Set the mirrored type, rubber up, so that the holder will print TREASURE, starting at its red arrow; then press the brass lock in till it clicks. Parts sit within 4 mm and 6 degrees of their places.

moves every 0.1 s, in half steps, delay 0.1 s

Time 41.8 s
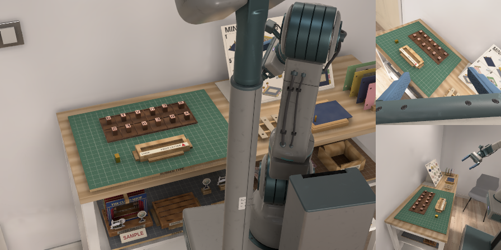C537 R543688568442560555541463583110e555610462

hold
B505500504
B518500513
B533501526
B545502536
B551502539
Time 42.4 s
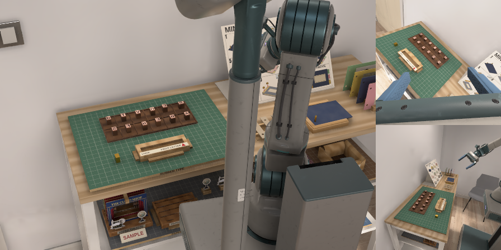C537 R535688576439560552536463585110e554610469

R497500500 B549502535
B539501528
B525500518
R503496495
R505498496
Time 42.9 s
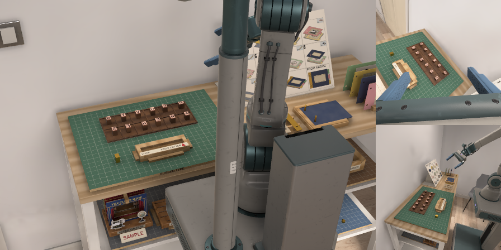C537 R517689594434560545527463589110e547610490

hold
hold
hold
hold
hold
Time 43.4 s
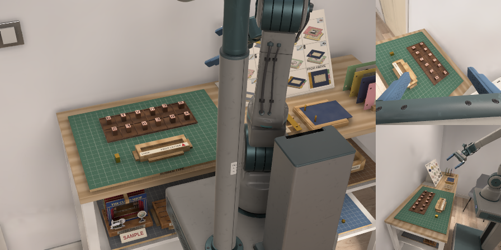C537 R518688593434560545527463589110e547610490

R498500501
R497502505499498498500
R493506513496494498500
R488510523495490497500
R483514529493488498500
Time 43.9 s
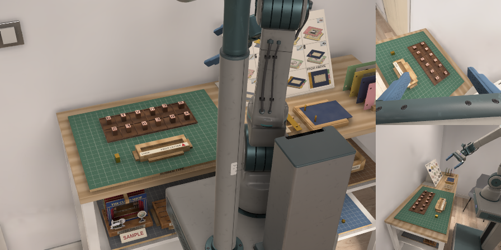C537 R517689595433562542524464590110e547610493

R478520536492484496500
R473526540489482493500
R468532543488480494500
R465538546488478494500
R463548547487476493500
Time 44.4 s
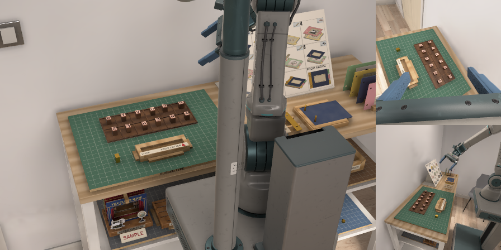C537 R509696606431568524507472596110e546611513

R459554545485474491500
R458558541485476494500
R460562537485478494500
R464564532487478493500
R464562526487480493500
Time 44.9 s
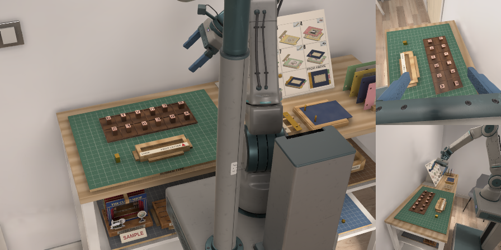C537 R499712617433574498483487598110e542620541

R468560521488482494500
R473554517489484496500
R478548515492488496500
R482538509495490497500e494532538
R488526504496492498500
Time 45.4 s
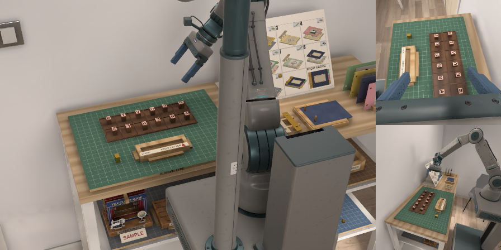C537 R491727622439577480467498595110e536633560

R495514504
hold
R499500498500500500500
hold
hold
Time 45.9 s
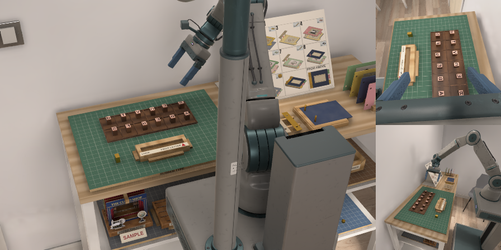C537 R490730623440577478465500594110e536636563

R477512500500500500460
R454526501500502500460
R430540499498502501460
R418548499500500503464
R413554500500500503500
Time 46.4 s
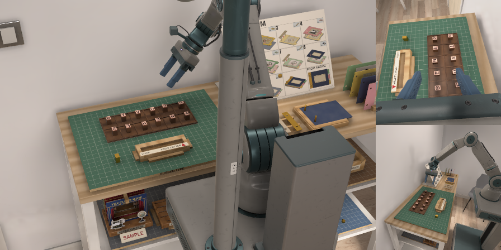C537 R478736623439576477465500594051e532639566

R413554500
R415554499498502501500
R415556499
R415560499501502502500
R418560499501502502500
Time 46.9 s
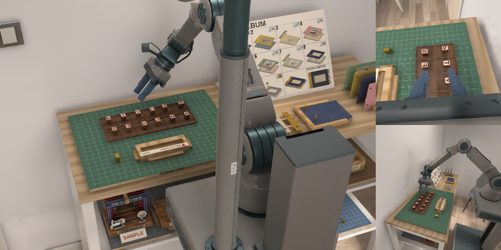C537 R455752623438575477466501594038e520651573

R433552500500502503500
R452544500500502503500
R473534501
R487524500
R494510499
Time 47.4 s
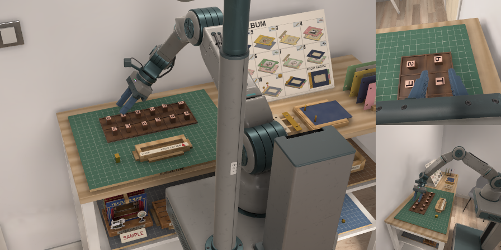C537 R441764623437574478467500594038e511663577

hold
hold
hold
R501514502
R503528500500498500500
R503530500
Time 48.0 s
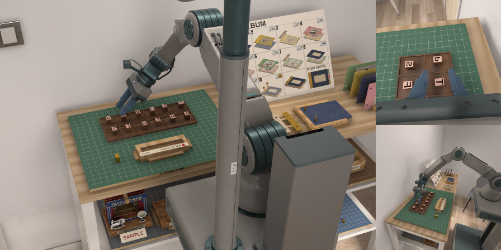C537 R440766623436574478467500594038e511665578

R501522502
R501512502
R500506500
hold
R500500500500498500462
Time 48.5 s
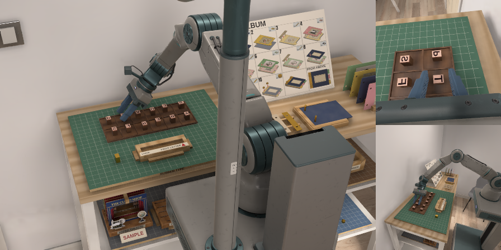C537 R440771623437574477466500594038e511669580

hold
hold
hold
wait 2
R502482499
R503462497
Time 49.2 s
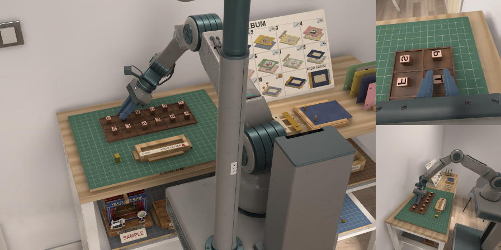C537 R440771623437574477465500594019e511669580

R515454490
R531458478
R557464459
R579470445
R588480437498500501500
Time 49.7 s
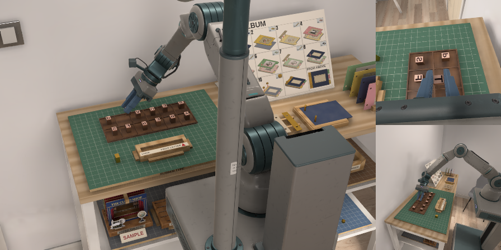C537 R447761618437574477466500594019e516657576

R588488434
R588494434
R590496436
R590502436
R588506437
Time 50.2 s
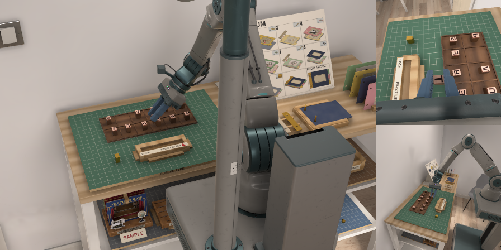C537 R472758600436573477466500594019e531642569

R574510446
R556512458
R536516474
R522514485
R511510494
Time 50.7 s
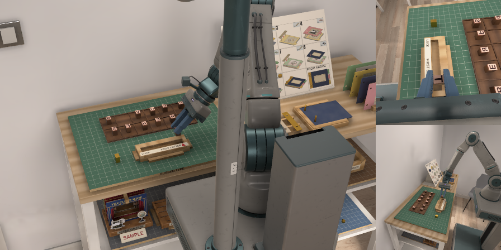C537 R489760587436573477466500594019e541638566

hold
hold
hold
R500512500
R501522502
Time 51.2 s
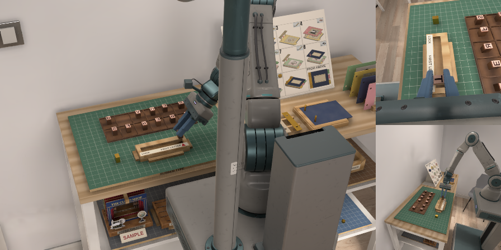C537 R491762587436574477466500594019e542639567

R501524502
R501518502
R501516502
R501514502
R503510500
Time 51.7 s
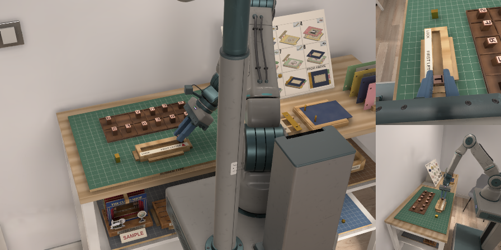C537 R491768587436574476466500594019e543643571

R503508500
hold
hold
R501504502500500500519
hold
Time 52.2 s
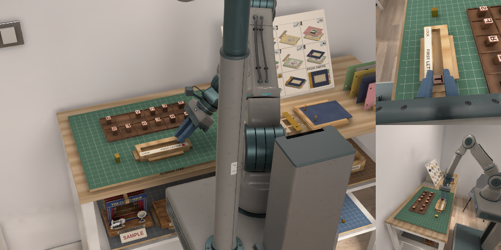C537 R491769587436573476466500594019e543644572

hold
hold
R500488500
R500470500
R502462506503490495500
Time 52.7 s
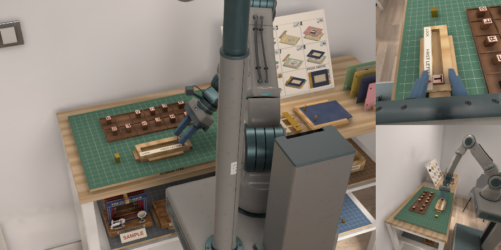C537 R491767587436573477466500594038e543644571

R503466520507472487500
R502474544511454481500
R505484570514440476500
R506492587520434474500
R507498595525432477500
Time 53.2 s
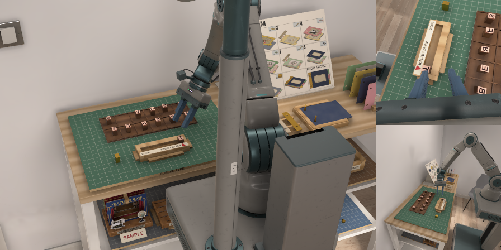C537 R493760599460585465433500574038e532640567

R505502596526430482500
R505506599529430485500
R503512600531432488500
R500516600533432494500
R499518591534432498500
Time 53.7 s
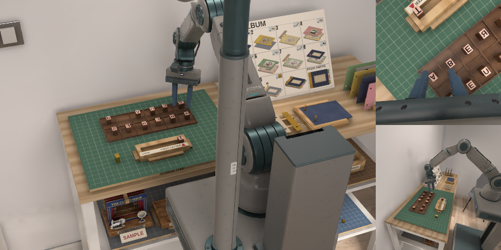C537 R494761626495597475402500518038e519651572

R497522577532434502500
R497522554527444504500
R499522531519460505500
R500516513512476503500
R501508504506490501500
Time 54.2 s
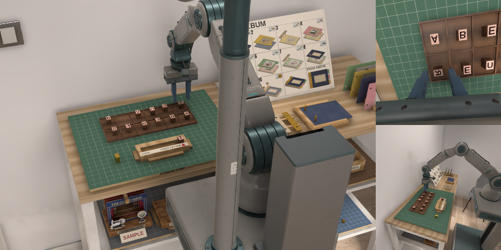C537 R493766641500600498405500469038e518656576

R498502501
hold
hold
R502514499
R500526500500498500500
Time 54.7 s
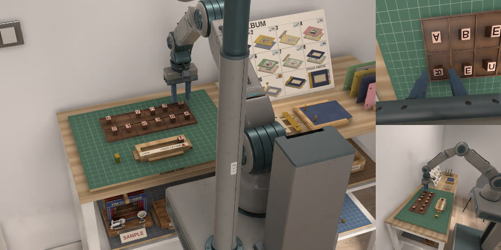C537 R493767642500600500406500467038e518656576

R500528500
R500520500
R500512500
R500506500
R500502500
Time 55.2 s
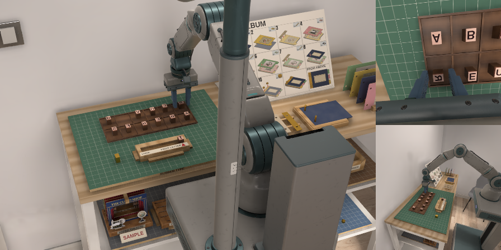C537 R493773642500600500406500466038e517659577

hold
R500500500501500502462
hold
hold
hold
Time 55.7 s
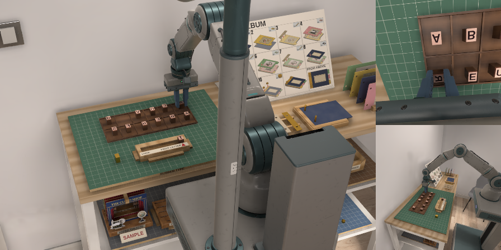C537 R493773642500600500406500466019e518659577

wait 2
R500480500
R500462497499504498500
R500454484500520500500
R498460466500538500500
R494466438499554498500
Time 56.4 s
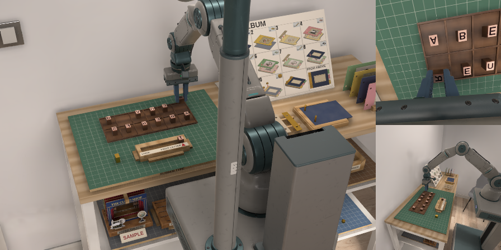C537 R493765640500600501403500476019e518655575

R492472414499564498500
R494480403500568500500
R494486400500568500500
R492494401499568498500
R492498401499570498500
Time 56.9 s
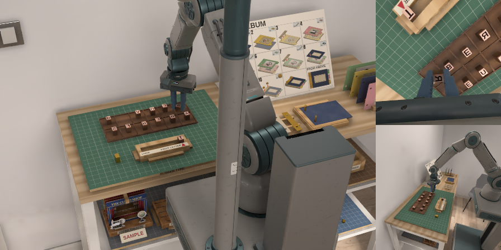C537 R491760615500600500407500536019e512639559

R492502401500570500500
R494504403500568500500
R495508417500566500500
R494514435499562498500
R496516460497548500500
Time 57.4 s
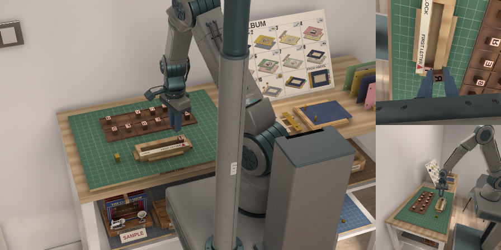C537 R489761590500600500447500585019e505631543

R498514478500532500500
R501508492500516500500
hold
hold
hold
R499510498
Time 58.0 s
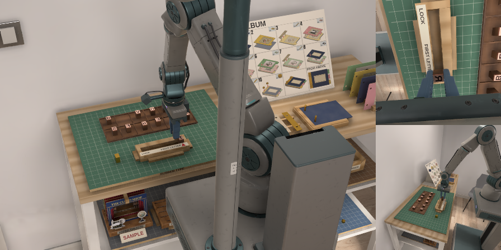C537 R489764586500600500466500594019e502631540

R497522500
R498524501
R500518500
R503514500
R503512500
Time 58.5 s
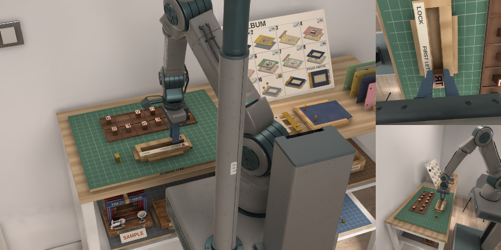C537 R488768586500600500466500594019e500634543

R503510500
R503508500
hold
R501502502
hold
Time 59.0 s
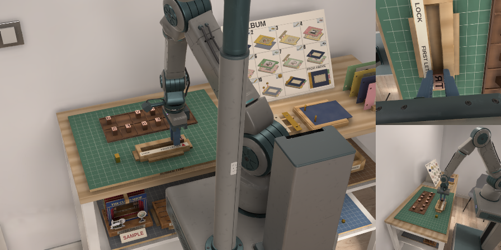C537 R489770586500600500466500594019e500635545

hold
R500500500500502500519
hold
hold
hold
R500490500
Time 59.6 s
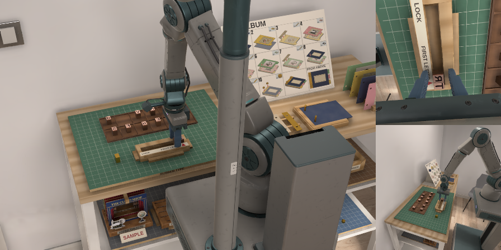C537 R489770586500600500466500594038e500635545

R500472500
R499462508499500506500
R493464523496500514500
R488472548492500519500
R479478573490500526500
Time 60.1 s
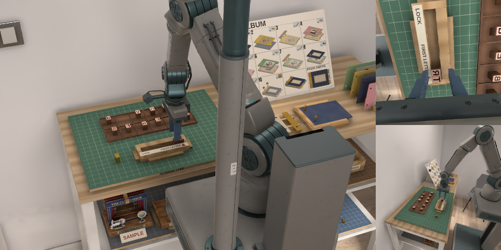C537 R488764588495600498466500594038e505631543

R475486587488500530500
R477492593489500532500
R477496593489500532500
R476500591489500532500
R476504591489500532500
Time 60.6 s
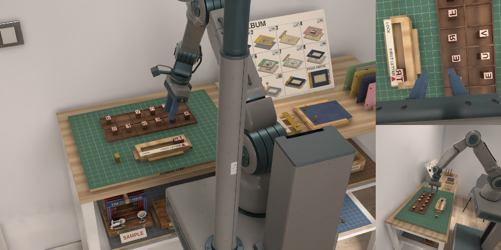C537 R483760611470595489466500594038e517639561

R477508590489500532500
R478514582489500532500
R481518566491502530500
R487518544492502525500
R492516522494500518500
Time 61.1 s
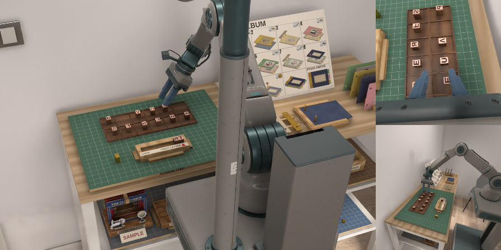C537 R477763634444581480466500594038e526659580

R495512509497500512500
hold
hold
R499500498
hold
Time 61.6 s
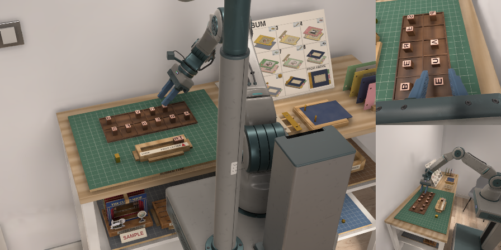C537 R476765637437574478466500594038e530666584

hold
R502514499
R502528499
R502530499
R500520500
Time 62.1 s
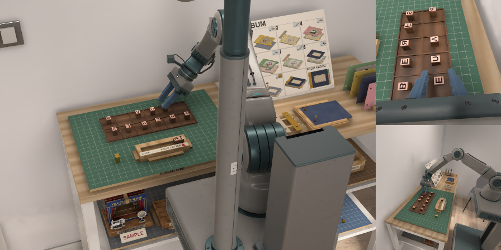C537 R476769637437574477466500594038e530668585

R500512500
R500506500
R500502500
R500500500500500500462
hold
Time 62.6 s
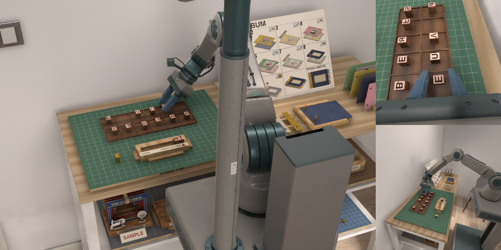C537 R476771637437574478466500594036e530670586

hold
hold
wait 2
R502480499
R502462496
R503456485
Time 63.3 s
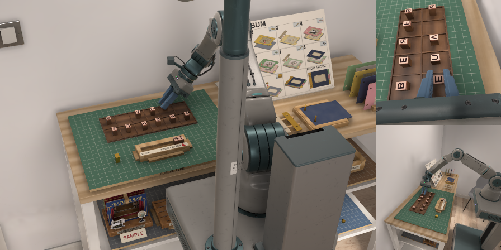C537 R476769637437574478466500594019e530669585

R503460469
R508466443
R512472419e507432461
R513480408
R513486405
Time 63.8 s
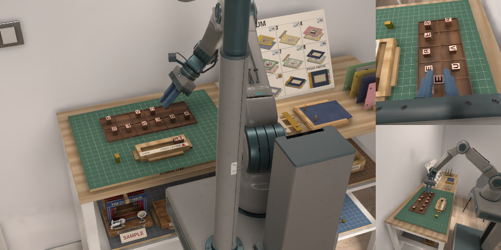C537 R478759622437574478466499594019e532654578

R515492406
R513496405
R513502405
R513506408
R512510422
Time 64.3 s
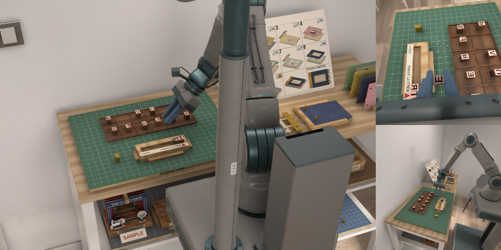C537 R481758596437574478466499594019e536640568

R508512440
R506514462
R504514479
hold
hold
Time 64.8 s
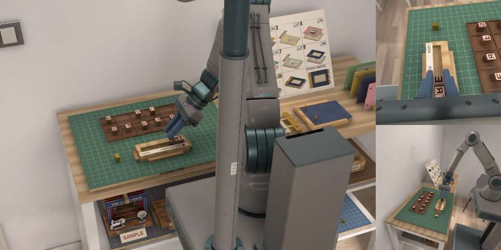C537 R483762584437574478466500594019e539638566

R500500500
hold
R500502500
R500510500
R500520500
R498522501
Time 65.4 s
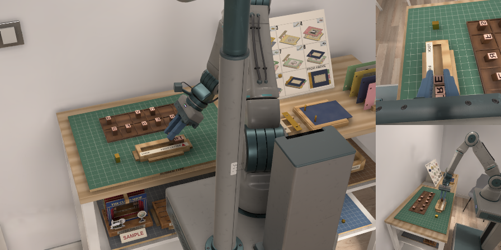C537 R483763584437574477466500594019e539639567

R498518501
R500516500
R503514500
R504510502
R503508500
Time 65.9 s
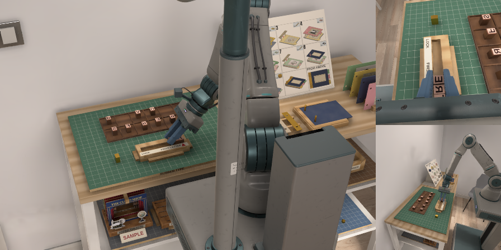C537 R483768584437574478466500594019e539643570

hold
hold
R500502500500500500519
hold
hold
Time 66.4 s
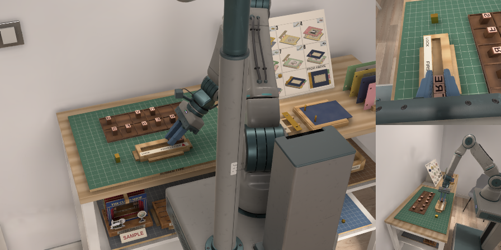C537 R484769584437574478466499594036e539644571

hold
R502496499
R502480499
R501464502
R504460515
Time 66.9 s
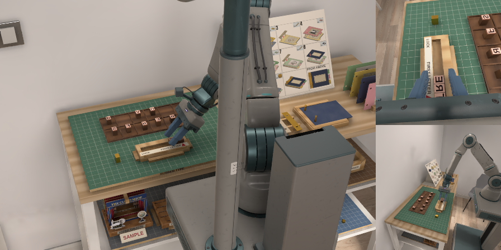C537 R484766584437574478466500594038e539642570

R509464534499500498500
R516474562
R522484582
R527494591502500499500
R528500593
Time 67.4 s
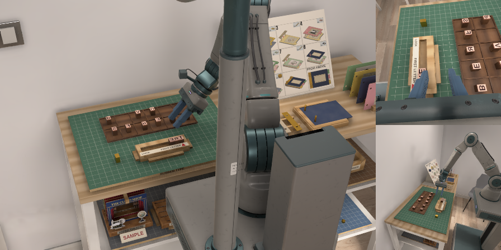C537 R488759599438575477466500594038e539640567

R527506591500500497500
R524514588
R520520573502500499500
R515522554
R509522534502502499500
